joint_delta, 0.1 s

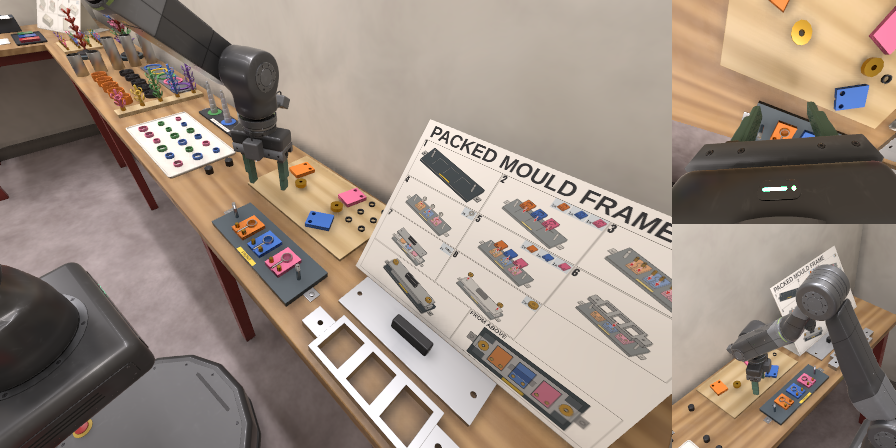R joints -5 39 93 0 49 -15, 531 -21 83, 0 0 -100, 35 -94 0, 65. Torso joints 437. Camera 193 -479 482, 57 44 -69, 63 -78 2

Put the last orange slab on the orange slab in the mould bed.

R490541419501539354500
